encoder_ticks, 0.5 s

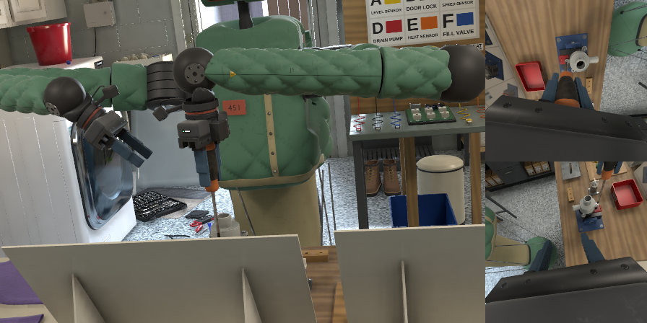R joints 118 72 -111 133 -53 51 139, 552 -192 244, 0 71 -70, 100 0 0, 55. L joints 95 29 -83 109 97 -97 -30, 683 -17 225, 1 0 -100, -93 37 -1, 29. Torso joints 631. Camera 1869 260 584, -95 -17 -27, -14 98 -12
3385,2869,789,3559,1450,2629,3624,55,3128,2375,1108,3292,3147,940,1702,29,631

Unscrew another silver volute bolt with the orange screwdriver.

3385,2869,789,3559,1450,2629,3624,55,3101,2377,1132,3298,3129,921,985,0,631
